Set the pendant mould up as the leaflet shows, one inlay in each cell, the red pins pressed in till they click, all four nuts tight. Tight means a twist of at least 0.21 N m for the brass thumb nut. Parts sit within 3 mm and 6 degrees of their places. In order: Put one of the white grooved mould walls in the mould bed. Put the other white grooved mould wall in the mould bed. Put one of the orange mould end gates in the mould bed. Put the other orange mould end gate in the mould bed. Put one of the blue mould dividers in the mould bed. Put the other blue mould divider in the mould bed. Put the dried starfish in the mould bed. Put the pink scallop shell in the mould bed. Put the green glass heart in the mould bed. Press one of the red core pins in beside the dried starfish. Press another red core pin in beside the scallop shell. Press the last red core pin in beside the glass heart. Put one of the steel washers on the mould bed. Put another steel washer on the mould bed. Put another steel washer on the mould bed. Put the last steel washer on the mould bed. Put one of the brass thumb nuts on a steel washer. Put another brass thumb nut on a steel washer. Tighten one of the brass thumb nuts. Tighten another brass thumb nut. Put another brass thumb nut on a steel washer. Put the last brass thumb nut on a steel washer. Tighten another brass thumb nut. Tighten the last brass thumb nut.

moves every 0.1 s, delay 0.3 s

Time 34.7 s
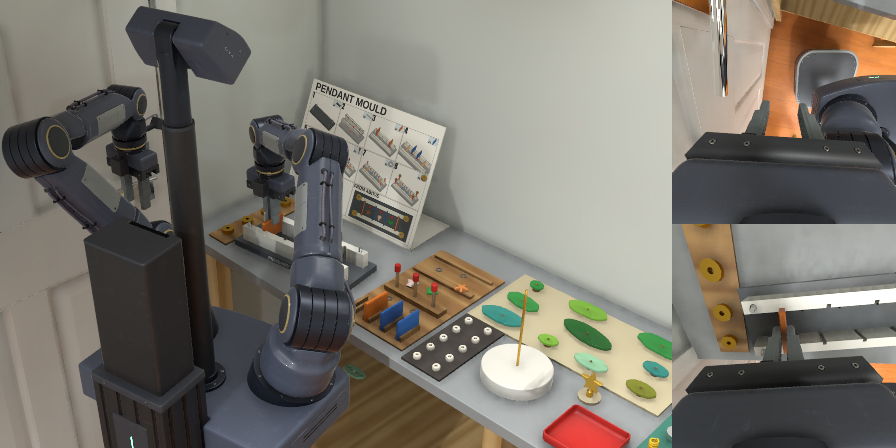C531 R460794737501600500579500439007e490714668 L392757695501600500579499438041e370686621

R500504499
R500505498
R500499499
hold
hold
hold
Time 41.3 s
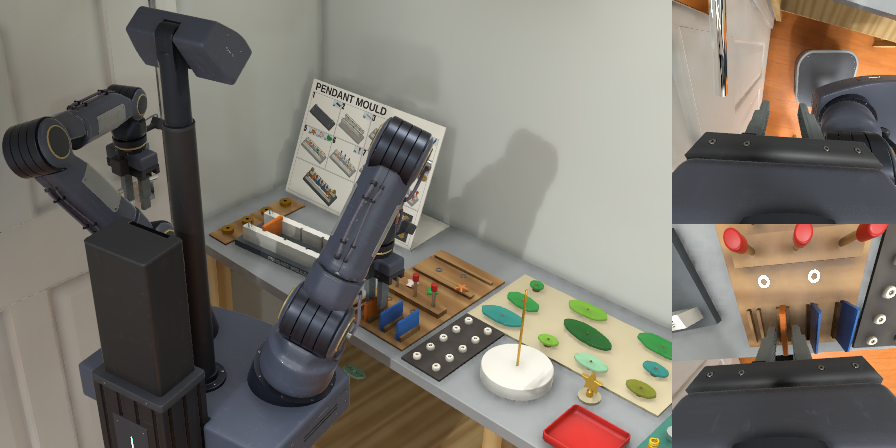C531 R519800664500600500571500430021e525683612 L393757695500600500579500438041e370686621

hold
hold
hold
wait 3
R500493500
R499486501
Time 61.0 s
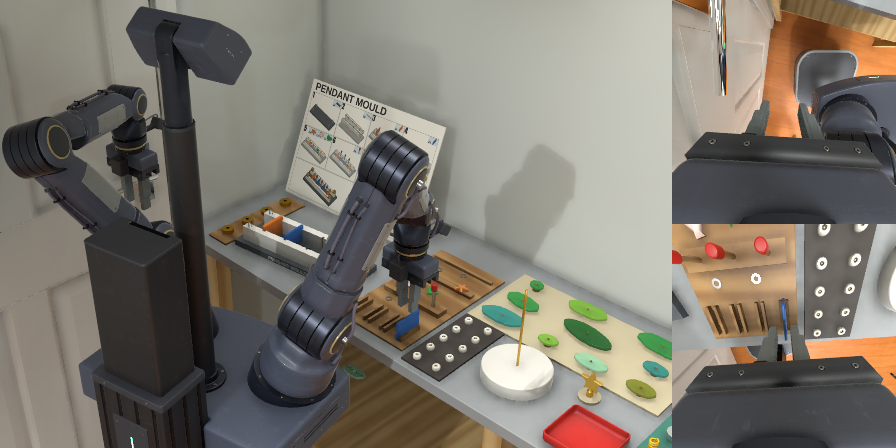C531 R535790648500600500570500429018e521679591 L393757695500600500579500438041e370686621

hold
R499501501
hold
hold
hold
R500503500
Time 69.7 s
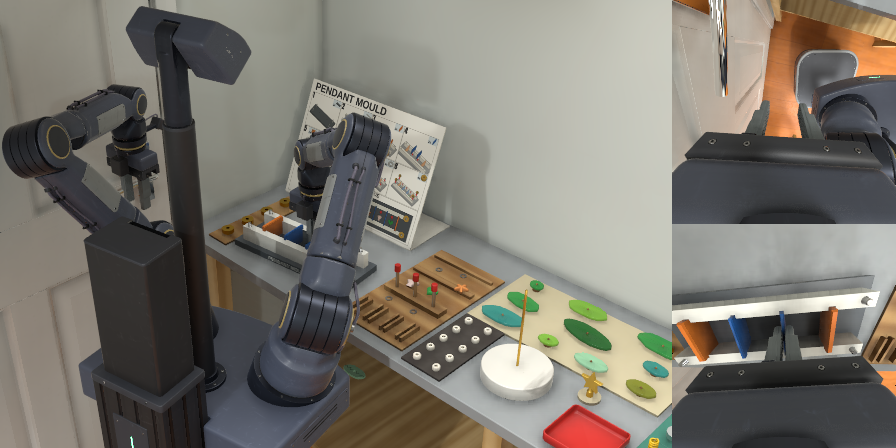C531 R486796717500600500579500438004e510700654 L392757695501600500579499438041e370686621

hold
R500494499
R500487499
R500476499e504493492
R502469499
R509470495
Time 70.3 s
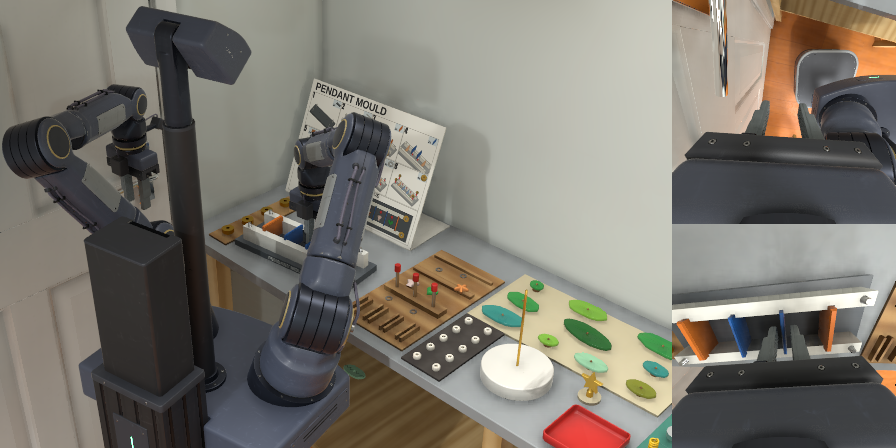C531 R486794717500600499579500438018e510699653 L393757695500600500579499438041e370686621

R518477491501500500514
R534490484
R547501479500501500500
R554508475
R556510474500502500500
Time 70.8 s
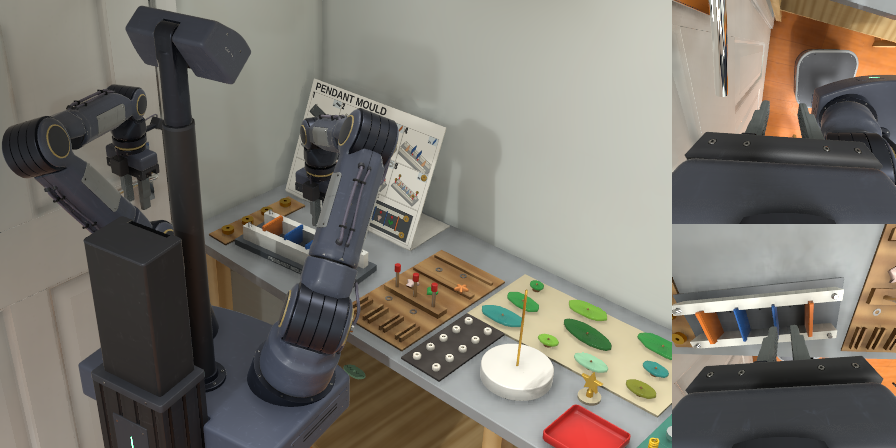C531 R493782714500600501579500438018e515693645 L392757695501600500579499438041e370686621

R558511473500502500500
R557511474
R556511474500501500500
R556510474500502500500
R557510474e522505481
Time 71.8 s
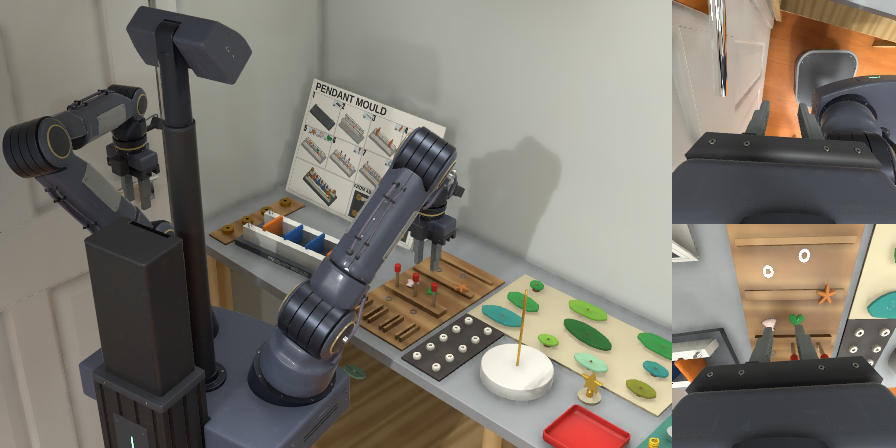C531 R553794688499600500575500434032e538694623 L393757695500600500579499438041e370686621

R511501495
R503500497
hold
hold
hold
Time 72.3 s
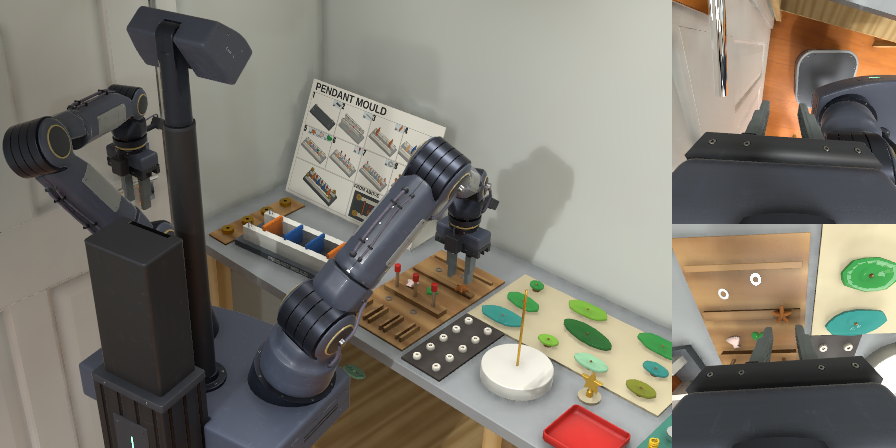C531 R565796683500600500575500433032e542696620 L393757695500600500579500438041e370686621

hold
R498499500
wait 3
R499503499501502500500
R498507499501504500500
R496512498500506500500
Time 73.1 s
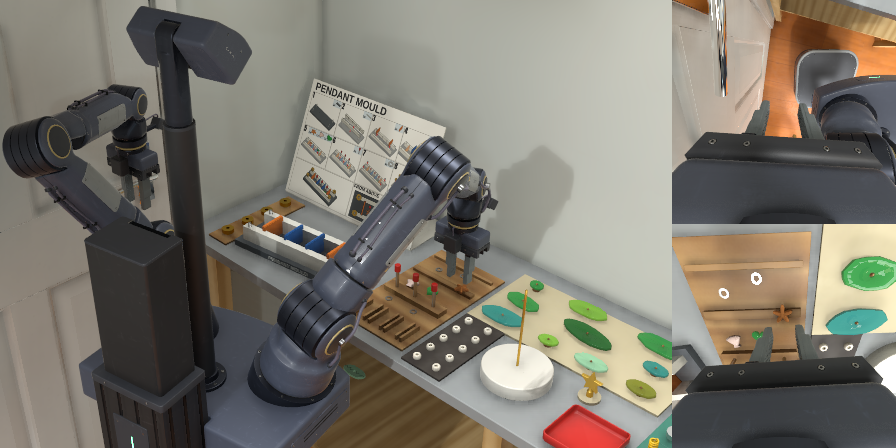C531 R564796683500600500575500433032e542696620 L393757695500600500579500438041e370686621

R496516498500507500500
R497518498500505500500
R498516498500503500500
R499511499
R500507499
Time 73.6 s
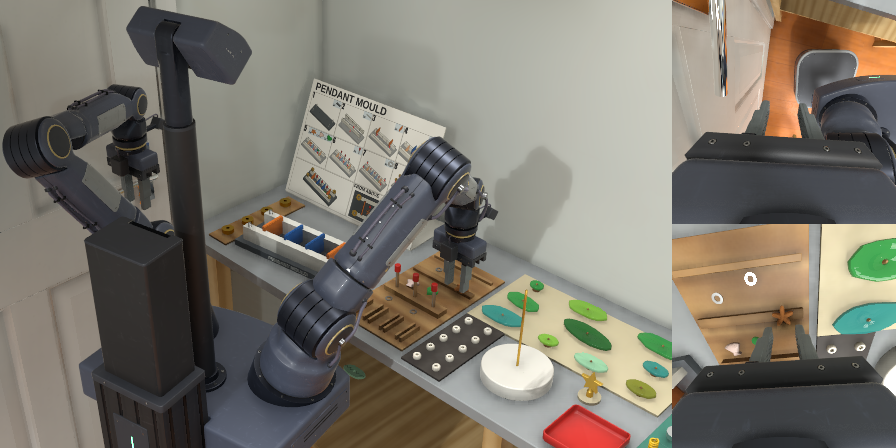C531 R563803682500600500568500427032e543698623 L393757695500600500579500438041e370686621

R500503499
R500502499
hold
hold
R499499499500500500485
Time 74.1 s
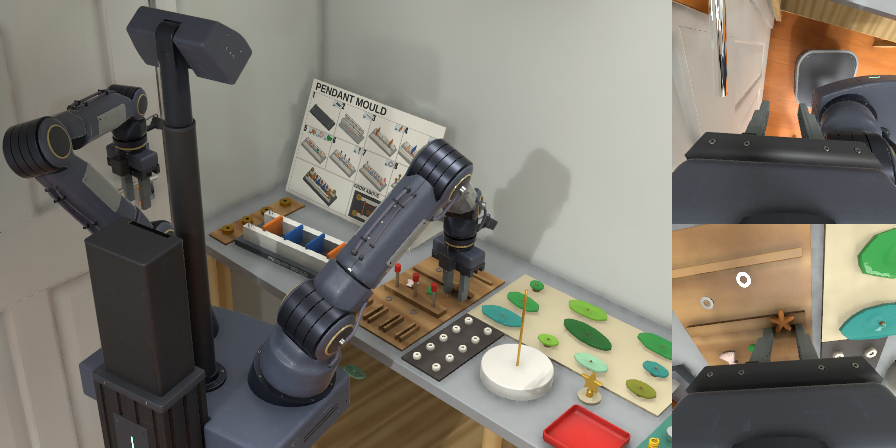C531 R563807682500600500567500426032e544699624 L393757695500600500579500438041e370686621

hold
hold
R500499500
hold
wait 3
R498497496
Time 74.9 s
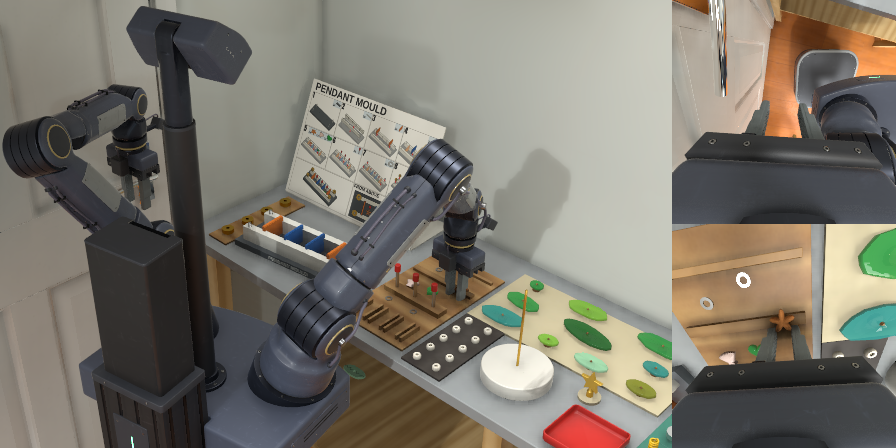C531 R563807682500600500567500426020e544699624 L393757695500600500579500438041e370686621

R497494492
R495489486
R493487482
R493495485
R495505490
R498509495
R499507498
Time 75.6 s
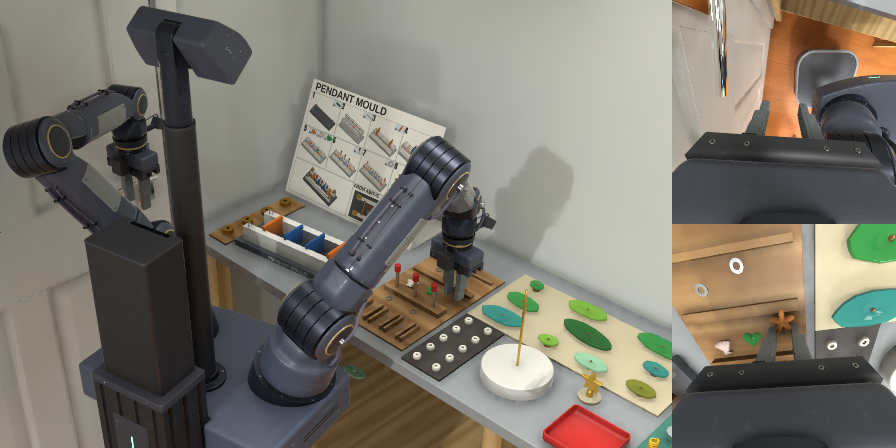C531 R561803676500600500567500426020e541695619 L393757695500600500579500438041e370686621

R499504499
R499502499
hold
hold
R500499500
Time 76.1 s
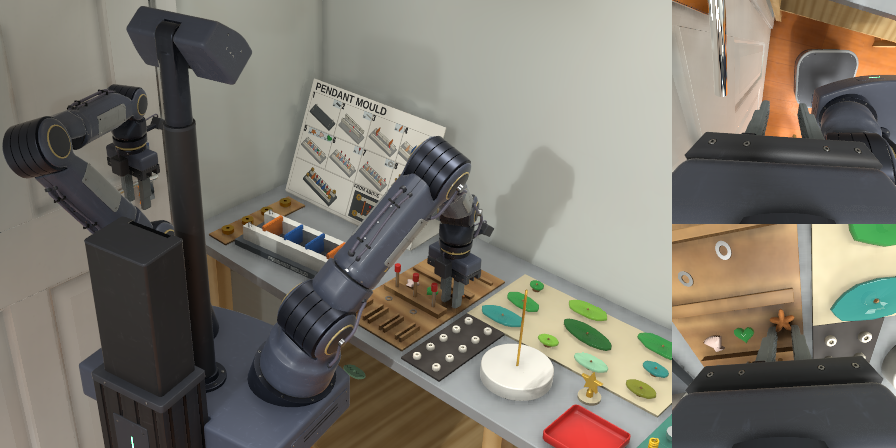C531 R560807675500600500567500426020e542695619 L393757695500600500579500438041e370686621

hold
R500499499500500500510
R500499499500500500507
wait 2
R499499500
R499496500500499500505
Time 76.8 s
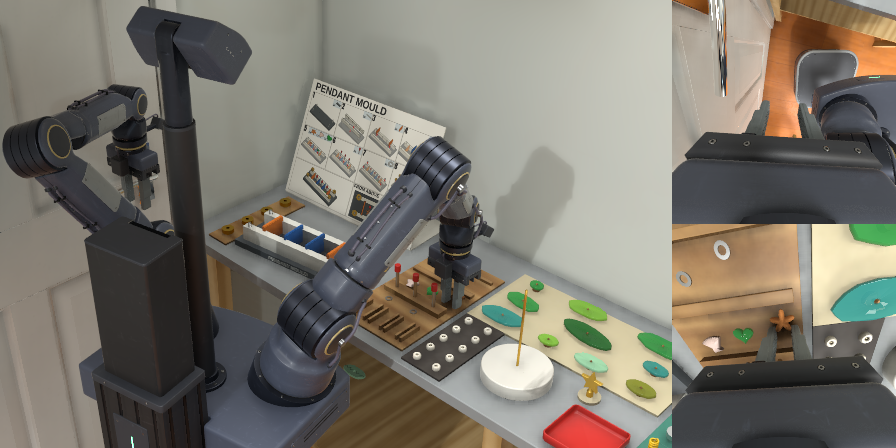C531 R560807675500600500567500426030e542696619 L393757695500600500579500438041e370686621

R500491500
R501484500501498500500
R501480501501497500500
R501483500500497500500
R501488500
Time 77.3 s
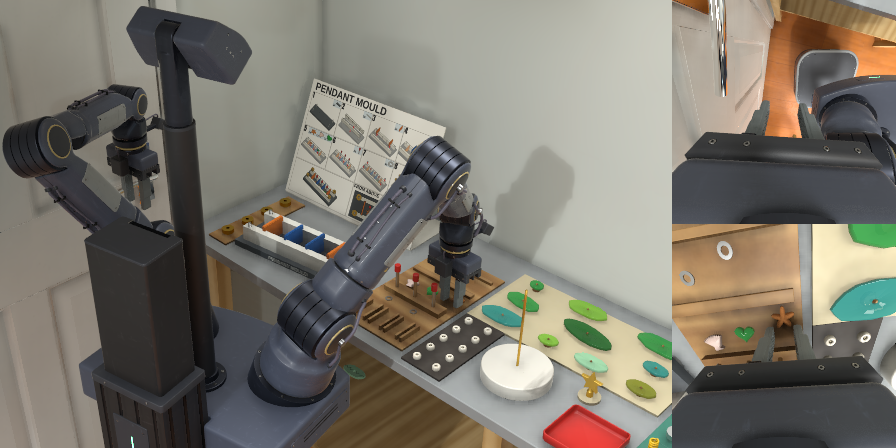C531 R560804675500600500568500426027e541694618 L393757695500600500579500438041e370686621

hold
hold
R499499499
hold
hold
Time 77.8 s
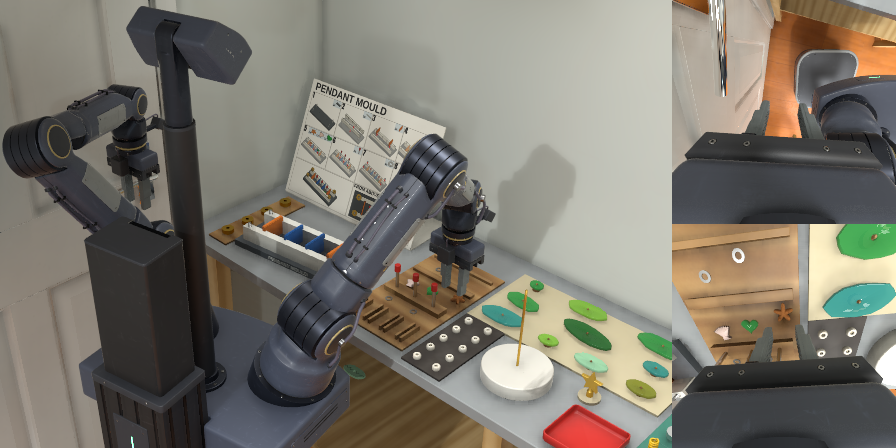C531 R560798675500600500570500429032e540693616 L393757695500600500579500438041e370686621

R500502500
R501506500
R501511500
R502515501500501500500
R501516501
R501514500
R499509499
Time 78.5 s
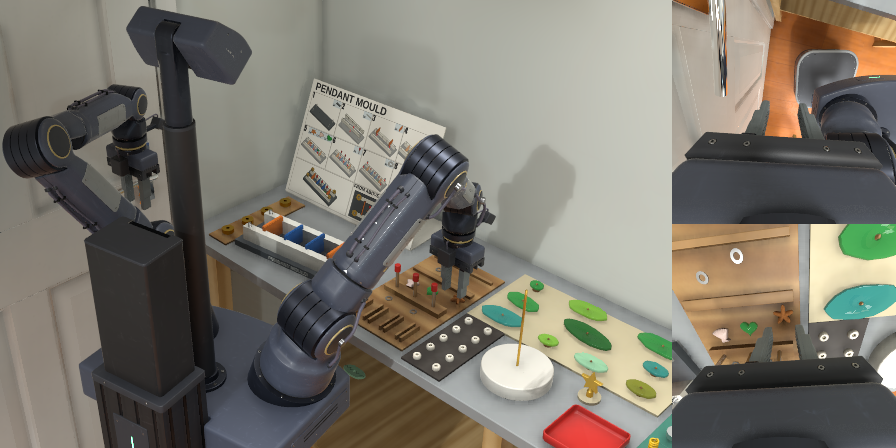C531 R561801676500600500570500429032e541695618 L393757695500600500579500438041e370686621

R499505499
R500502500
R500502499
hold
hold
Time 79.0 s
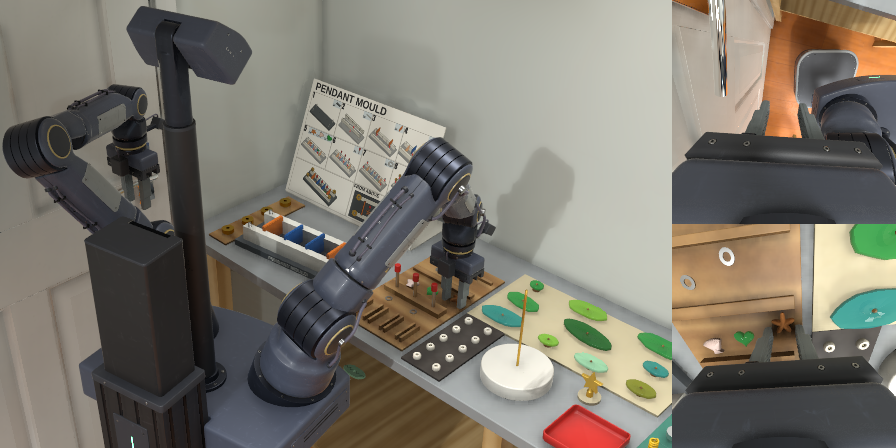C531 R561807676499600500569500428032e543697620 L393757695500600500579500438041e370686621

R499501499500500500490
hold
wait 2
R500501499
hold
hold
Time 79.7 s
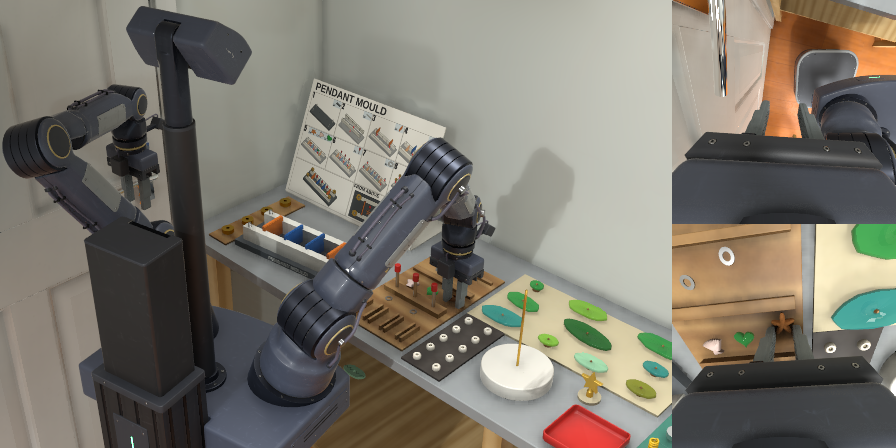C531 R561807676500600500569500428024e543696620 L393757695500600500579500438041e370686621

R500496499
R500489499
R500477500
R499469500
R497465501
R493466503
R481475509500499500500
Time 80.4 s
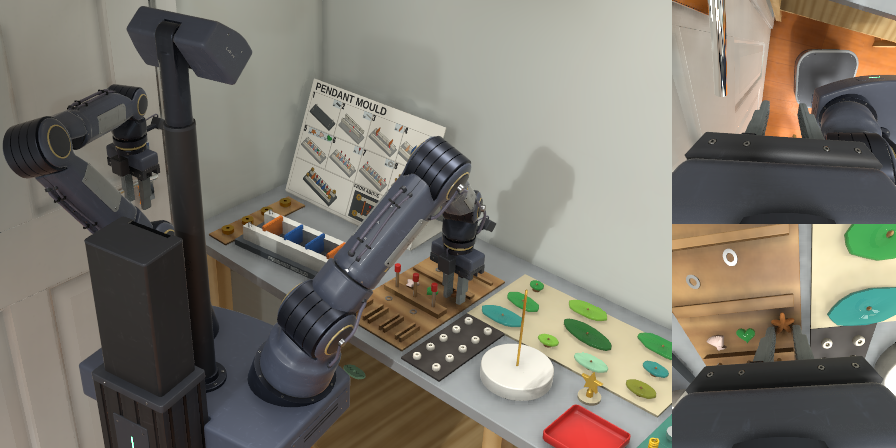C531 R561801676500600500569500428024e540693617 L393757695500600500579500438041e370686621

R468484517
R456492524499498500500
R449497527499498500500e492501519
R445499529500497501500
R446499529500497501500
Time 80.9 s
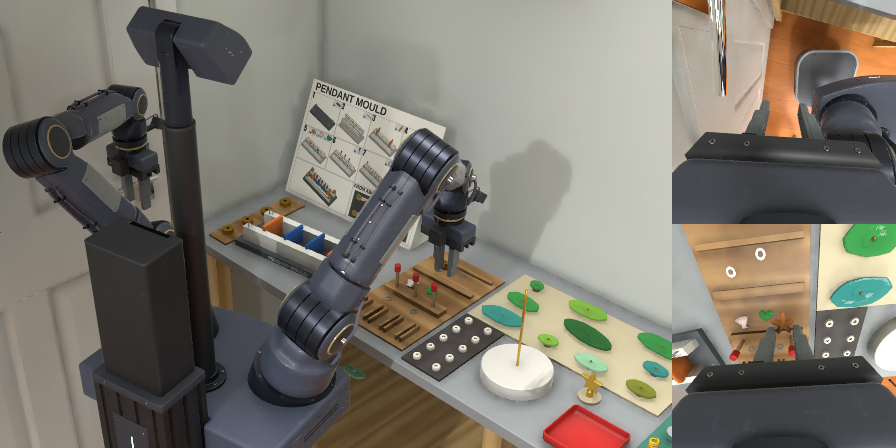C531 R549787683500600500571500429024e534689617 L393757695500600500579500438041e370686621

R445499530
R447499529500498500500
R447499528500497500500
R446499529
R446499529500498501500
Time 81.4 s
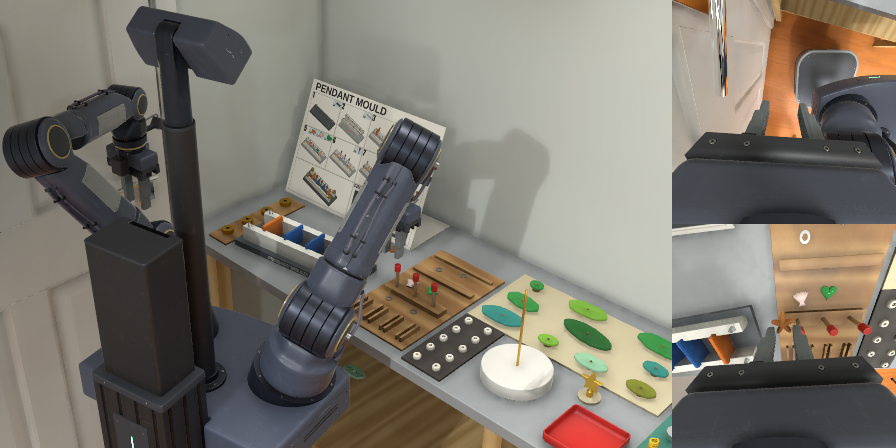C531 R523787697499600499573500432024e527691631 L393757695500600500579500438041e370686621

R447499529500497501500
R446499529500497501500
R447499528500498500500
R447499528500498500500e471518530
R448500528501497501500
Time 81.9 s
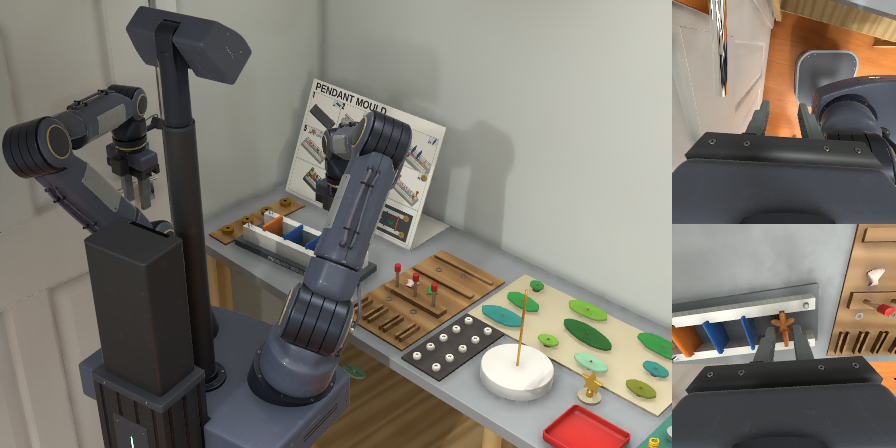C531 R494787713499600498577500436024e514696648 L393757695500600500579500438041e370686621

R456505524501498501500
R465510518
R479518510500499500500
R491523504
R499520500
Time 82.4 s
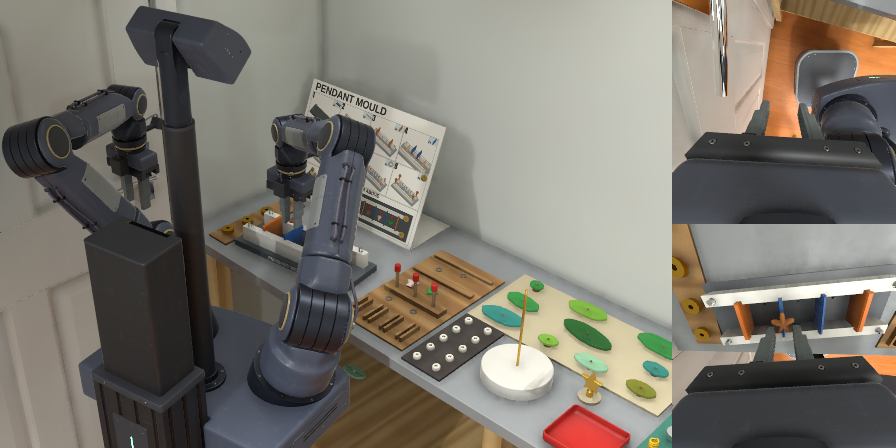C531 R468789727498600498579500439024e499706662 L392757695500600500579500438041e370686621

R501513499
R501506499
hold
hold
hold
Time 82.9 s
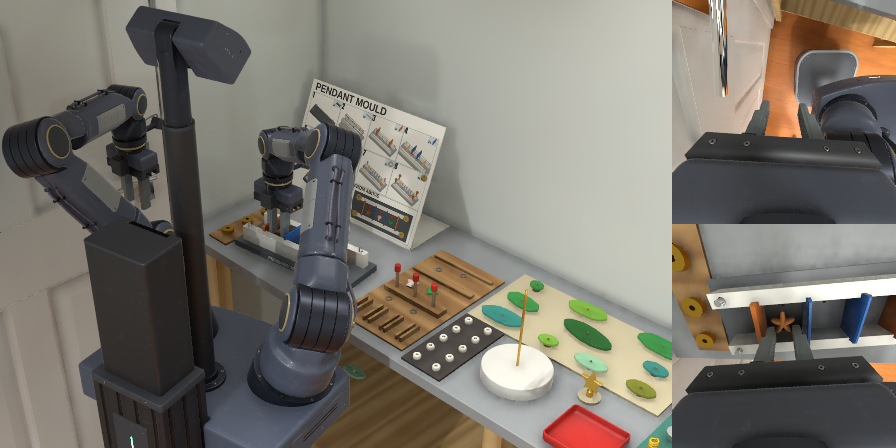C531 R464798729499600497579500439024e497710665 L393757695500600500579499438041e370686621

hold
hold
R501499498
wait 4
R501500499
R501501499500499501500
R501503499499499501500
R500504498
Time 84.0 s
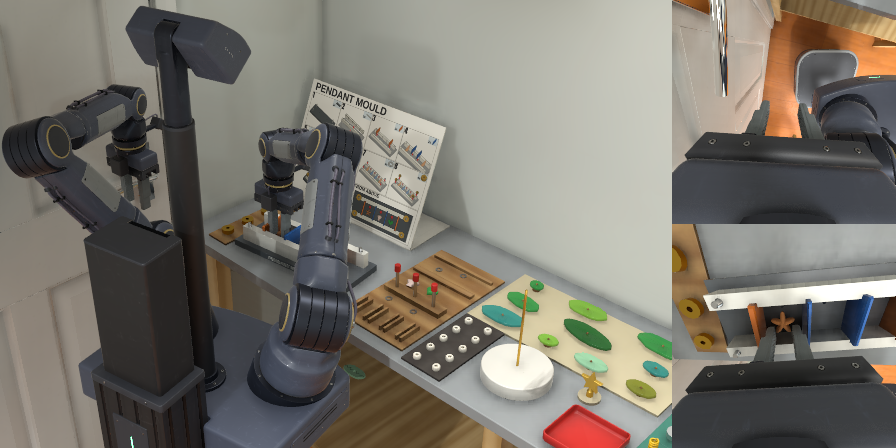C531 R465798729498600498579500439024e497710665 L392757695501600500579499438041e370686621

R500504498
R500505499
R500505499
R500505498
R500505497
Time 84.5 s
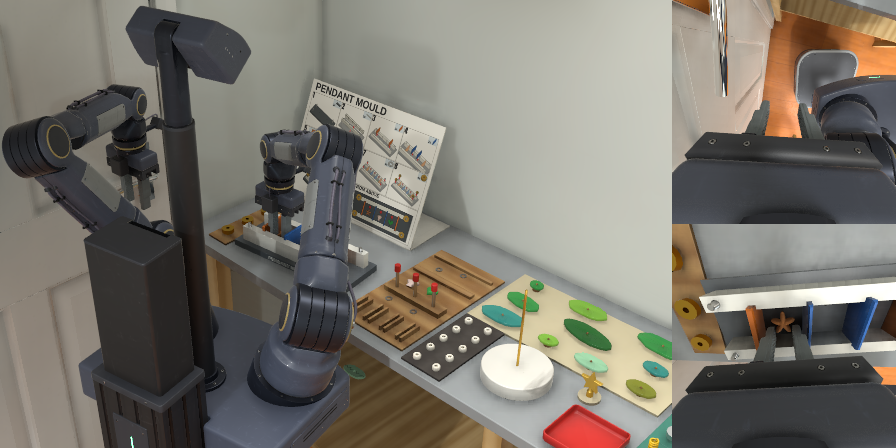C531 R465800729498600497580500440024e497711666 L392757695501600500579499438041e370686621

R499504497
R499504498
R499502498
hold
hold
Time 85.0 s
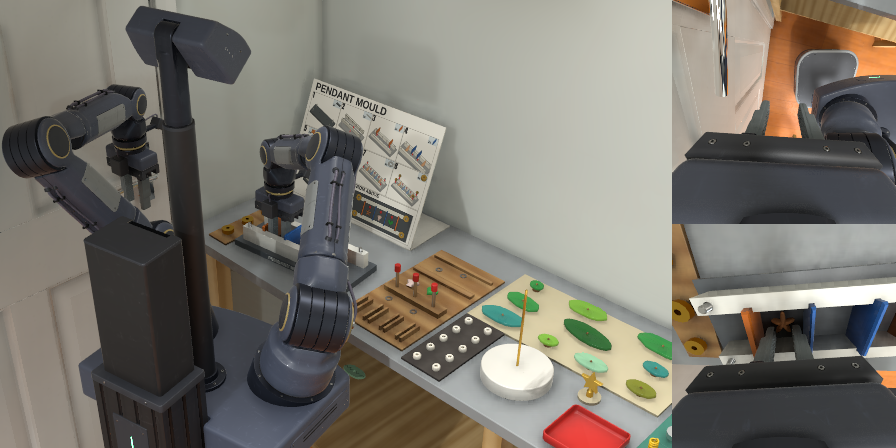C531 R464803729498600497580500440024e497712667 L392757695501600500579499438041e370686621

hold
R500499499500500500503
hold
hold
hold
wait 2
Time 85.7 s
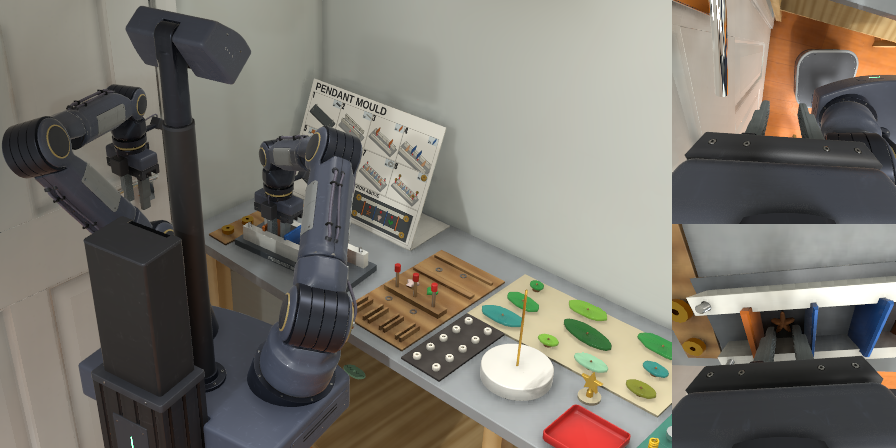C531 R464804729498600496580500440027e497713667 L392757695501600500579499438041e370686621

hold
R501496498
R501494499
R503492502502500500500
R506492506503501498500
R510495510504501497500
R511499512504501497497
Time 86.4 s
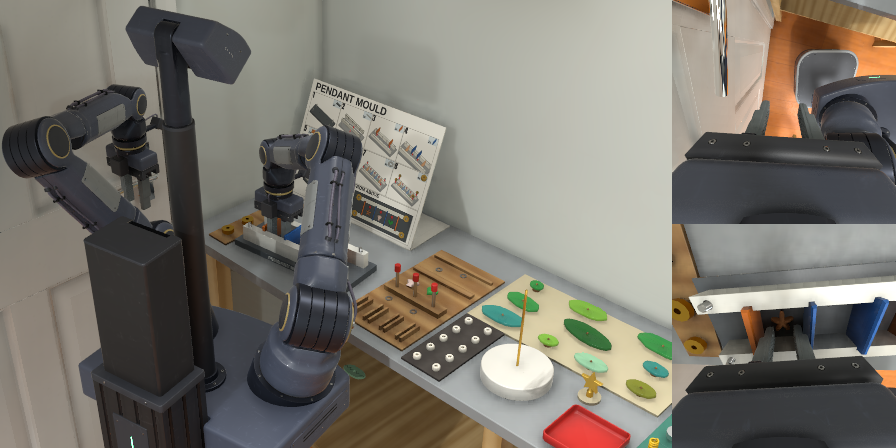C531 R464802729498600497580500440027e497712666 L392757695501600500579499438041e370686621

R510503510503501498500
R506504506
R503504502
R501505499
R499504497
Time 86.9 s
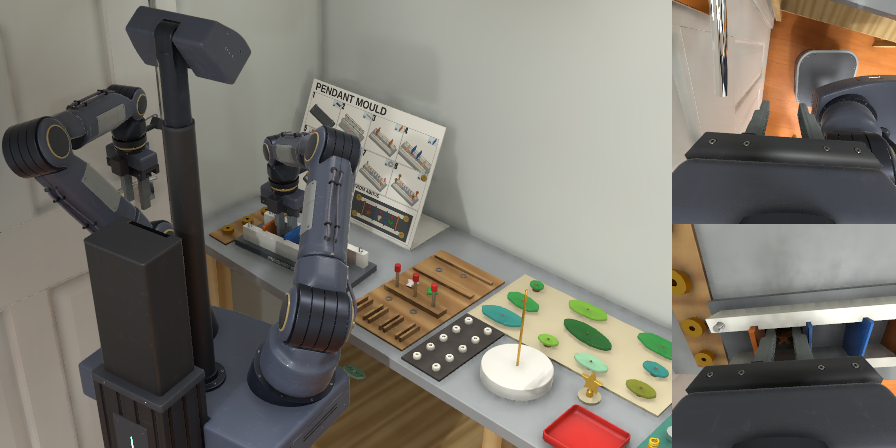C531 R469802735502600502579500438024e496713667 L392757695501600500579499438041e370686621

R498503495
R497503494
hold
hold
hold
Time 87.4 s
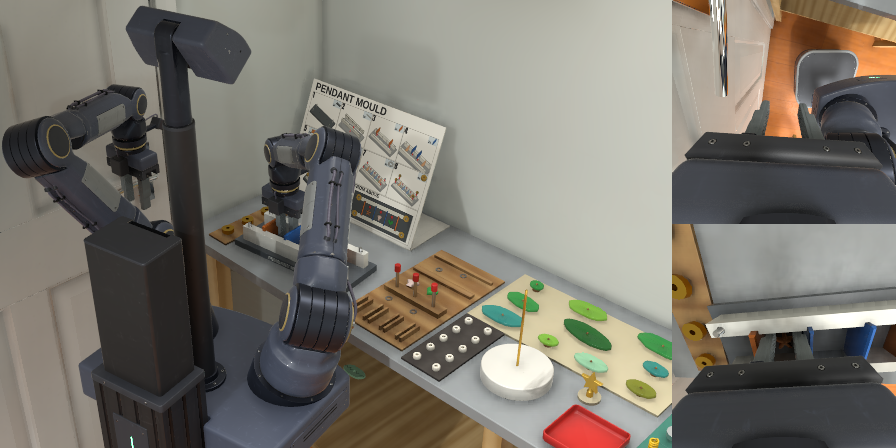C531 R469803735502600503579501438024e496712667 L393757695501600500579499438041e370686621

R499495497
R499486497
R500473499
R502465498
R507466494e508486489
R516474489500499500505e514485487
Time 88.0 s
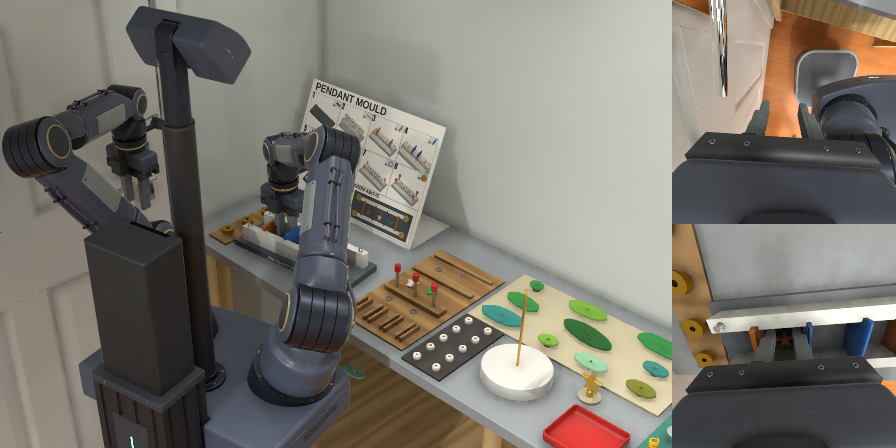C531 R468799734502600503579500438024e496710665 L392757695501600500579499438041e370686621

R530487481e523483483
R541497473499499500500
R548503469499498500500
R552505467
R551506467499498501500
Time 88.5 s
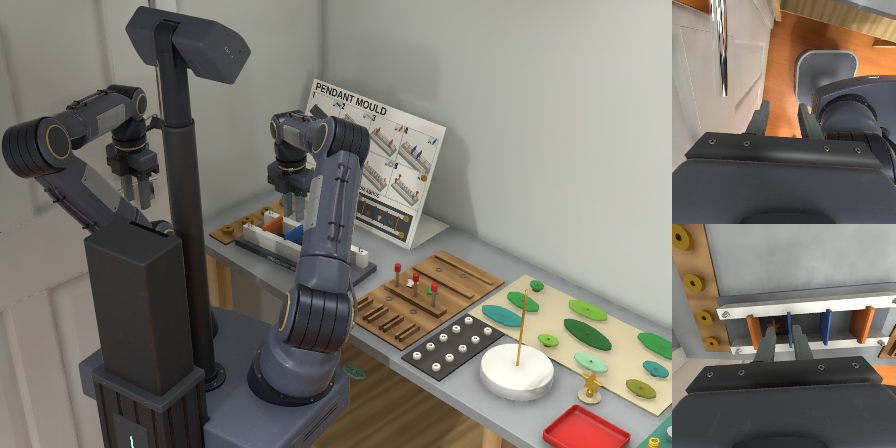C531 R480787727502600502580500439026e506701657 L392757695501600500579499438041e370686621

R551506467499498501500
R552506467
R552506466499498500500
R551505466e526496471
R550505467499498500500
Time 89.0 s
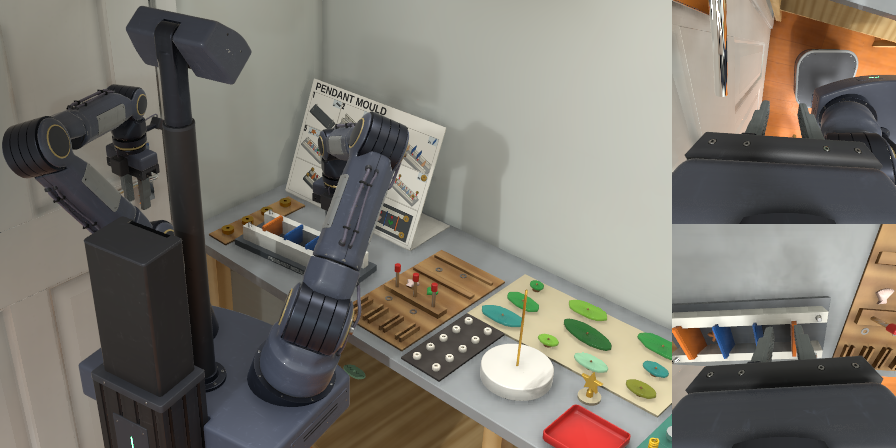C531 R505790712501600501582500442029e522694642 L393757695501600500579499438041e370686621

R550506468499498500500
R548508469
R532511478500499500500
R516513489
R505510496
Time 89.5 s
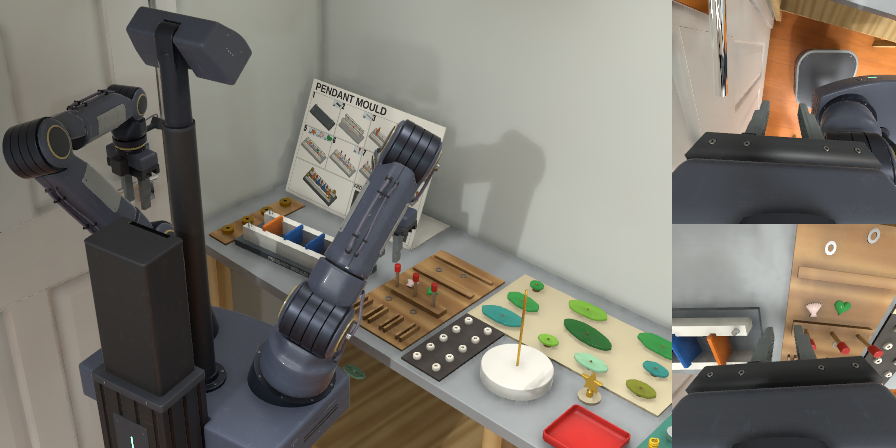C531 R532793695500600500583500445029e534693627 L393757695501600500579499438041e370686621

hold
R499499500500500500500
R500499499
hold
hold
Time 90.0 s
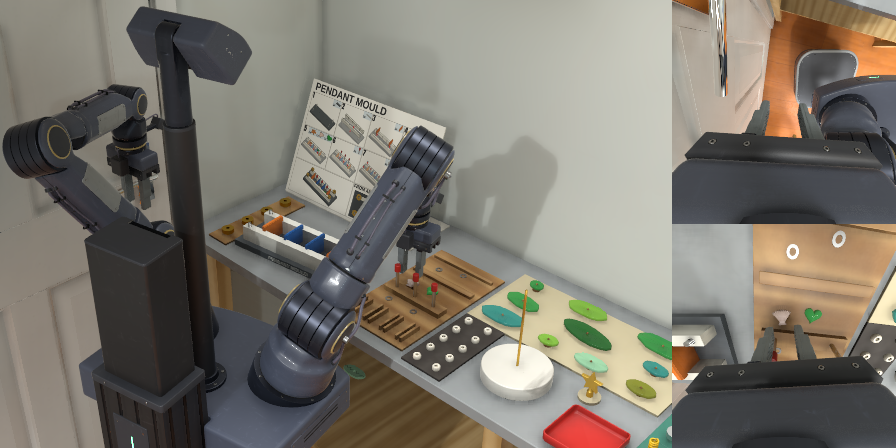C531 R539798690500600500584500446029e536694626 L393757695500600500579500438041e370686621

hold
R499499500
hold
R499500500
hold
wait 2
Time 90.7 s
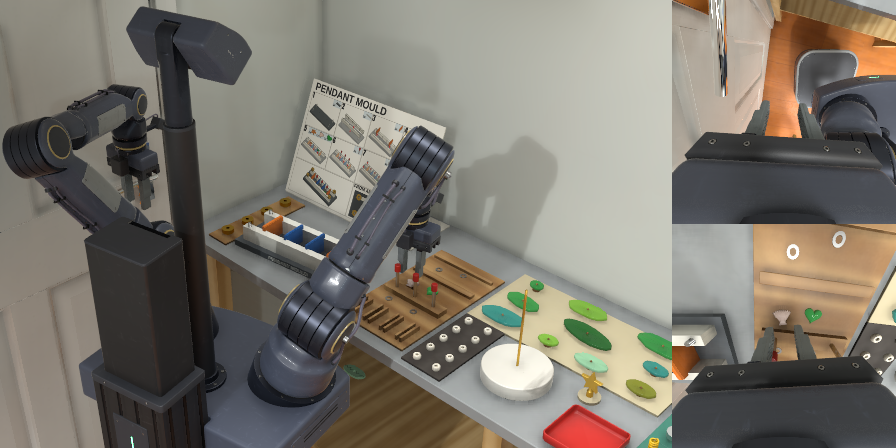C531 R539798691500600500584500446029e536694627 L393757695500600500579500438041e370686621

R499501500500500500504
R499505500500501500500
R500511500500502500500
R500515500500502500500
R499517500
R499514499
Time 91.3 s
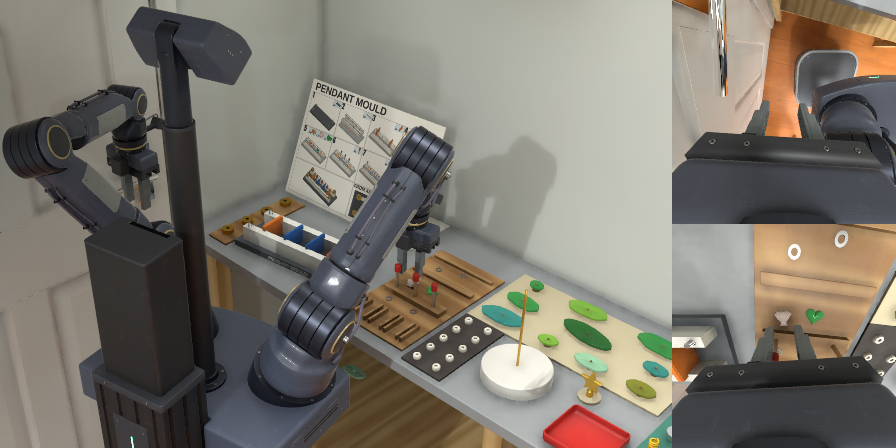C531 R538800691500600500583500445033e536695628 L393757695500600500579500438041e370686621

R500510499
R500505499
hold
hold
R500500499500500500488
